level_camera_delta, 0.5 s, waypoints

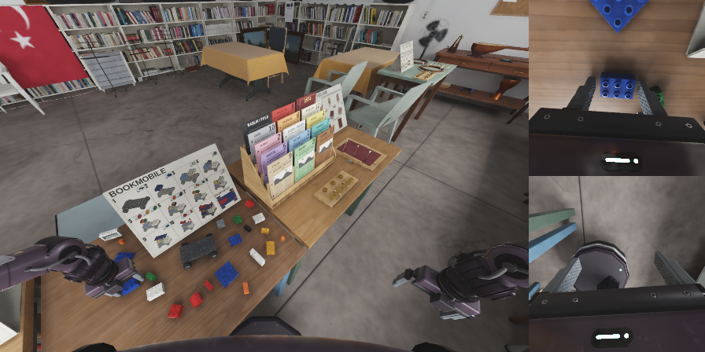R 450 612 103, 0 100 -1, 77 0 -63, 110. L -467 700 154, 0 100 0, 78 0 63, 62. Base. Head 0 46. Camera 717, 0 72 70, 100 0 0

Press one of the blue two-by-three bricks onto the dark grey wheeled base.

R500501500 L500500500500499500460 B500500500 E501501
